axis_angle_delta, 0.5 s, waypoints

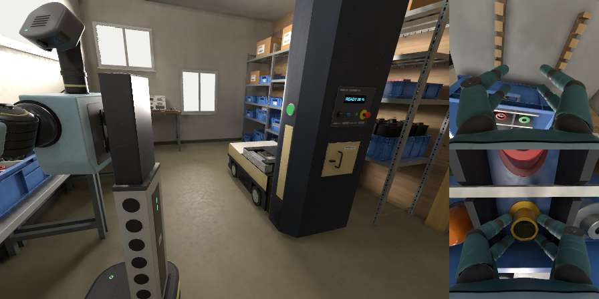R 564 -275 860, 0 0 -100, 98 21 0, 37, tips 19 -26 130, 19 27 131, -19 25 131, -19 -25 131. L 476 382 991, 0 0 -100, 92 39 0, 47, tips 19 32 131, 19 -32 131, -19 -31 131, -19 32 130. Base. Camera -350 679 1220, -11 -95 -30, -99 11 3

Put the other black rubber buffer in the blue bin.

right position: -0.1 -0.1 2.4; rotation: -0.49 0.87 0.09 0.1; gripper: 5.4; thumb: 0.0 -0.9 0.0; index: 0.0 0.8 0.0; middle: 0.0 1.1 0.0; ring: 0.0 -1.1 0.0
left position: 0.0 0.0 0.0
base: 0.0 0.0 0.0
